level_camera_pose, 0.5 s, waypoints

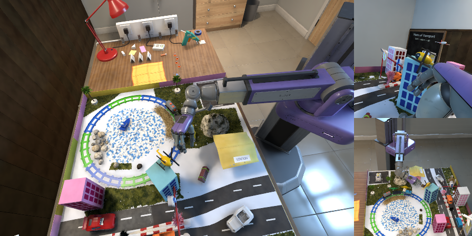R -1 664 317, 13 78 -61, -66 -39 -65, 41, tips 16 16 122, 24 72 123, 6 72 123, -9 31 78, -18 33 70. Camera 804, -5 82 58, 100 6 0
R500666329513578439434461435041t500500500i500500500m500500500r500500500l500500500

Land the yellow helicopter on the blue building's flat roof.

R489656333479563425434435464026t500511498i500493499m500493499r500500499l501499499
